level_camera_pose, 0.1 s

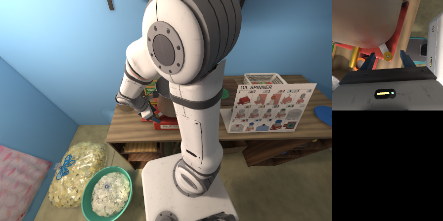R -54 541 376, 44 88 17, 37 0 -93, 72. Base. Camera 689, 0 80 60, 100 0 0
R486635344544588517537500407072 B500500500

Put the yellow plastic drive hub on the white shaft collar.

hold
